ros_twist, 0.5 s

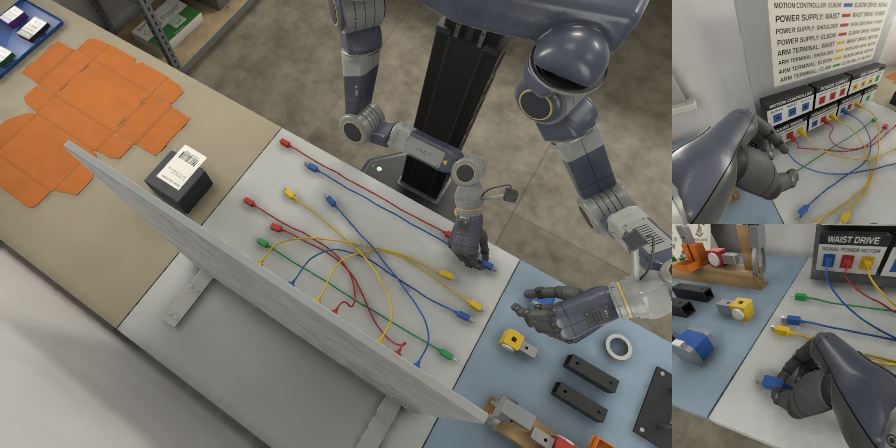R 284 288 15, 1 60 -80, 100 -1 0, 1, tips 15 36 124, 16 59 125, 7 44 72, -10 40 64, -21 39 58. L 424 356 271, -3 -61 -79, -95 26 -17, 12, tips 14 -28 124, 15 -66 126, 6 -43 74, -10 -40 66, -22 -39 60. Base. Camera 739 180 1056, -31 -23 -92, -54 84 -3

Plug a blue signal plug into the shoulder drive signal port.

right_twist: {linear: {x: 0.000, y: 0.000, z: 0.047}, angular: {x: 0.00, y: 0.00, z: 0.00}}
right_gripper: {position: 0.000}
right_thumb: {thumb_x: 0.000, thumb_y: 0.000, thumb_z: 0.000}
right_index: {index_x: 0.000, index_y: 0.000, index_z: 0.000}
right_middle: {middle_x: 0.000, middle_y: 0.001, middle_z: -0.010}
right_ring: {ring_x: 0.000, ring_y: 0.000, ring_z: -0.009}
right_little: {little_x: -0.001, little_y: 0.002, little_z: -0.007}
left_twist: {linear: {x: 0.000, y: 0.000, z: 0.000}, angular: {x: 0.00, y: 0.00, z: 0.00}}
left_gripper: {position: 0.011}
left_thumb: {thumb_x: 0.000, thumb_y: 0.000, thumb_z: 0.000}
left_index: {index_x: 0.000, index_y: 0.000, index_z: 0.000}
left_middle: {middle_x: 0.000, middle_y: 0.000, middle_z: 0.000}
left_ring: {ring_x: 0.000, ring_y: 0.000, ring_z: 0.000}
left_little: {little_x: 0.000, little_y: 0.000, little_z: 0.000}
cmd_vel: {linear: {x: 0.000, y: 0.000}, angular: {z: 0.000}}
